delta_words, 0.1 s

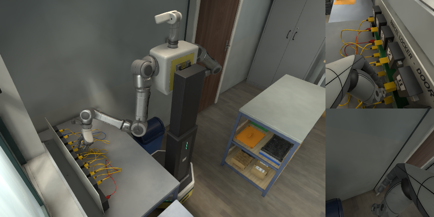R 126 1018 1662, -17 99 2, 11 0 99, 17, tips 15 27 134, 16 75 135, 7 46 80, -11 43 71. L -493 1007 870, -60 80 -8, -65 -42 63, 0, tips 17 -42 133, 18 -58 134, 6 -47 76, -11 -43 68. Base. Camera 1146, 3 61 79, 100 -4 0

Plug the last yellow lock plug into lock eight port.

R right 0 tipaway 0 open 1t500500500i500500500m500500500r500500500 L left 10 near 8 tipaway 0t502476489i504523489m500500497r500500497 B500500500
